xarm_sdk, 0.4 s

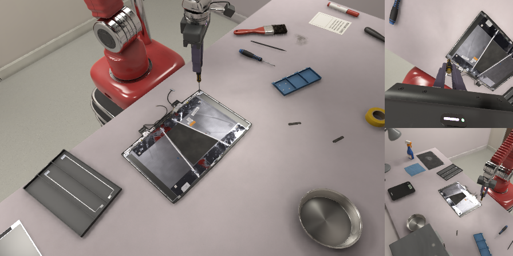R 340 61 135, -3 -2 -100, 46 -89 0, 17. Camera 797 -412 720, -43 39 -82, 74 67 -6
arm.set_servo_cartesian([339.6, 61.4, 135.1, 179.8, 2.3, 27.4])
arm.set_gripper_position(113)

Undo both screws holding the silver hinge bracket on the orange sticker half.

arm.set_servo_cartesian([340.2, 60.2, 133.1, 179.8, 2.3, 58.7])
arm.set_gripper_position(54)
